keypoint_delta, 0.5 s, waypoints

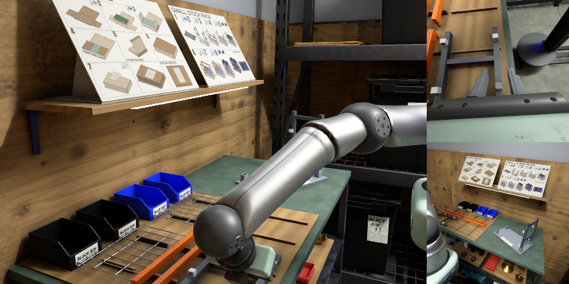R 80 411 653, 33 70 63, 89 0 -46, 36. Base. Camera 1319, 0 22 97, 100 0 0

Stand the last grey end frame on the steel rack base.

R507543513499500500499500500
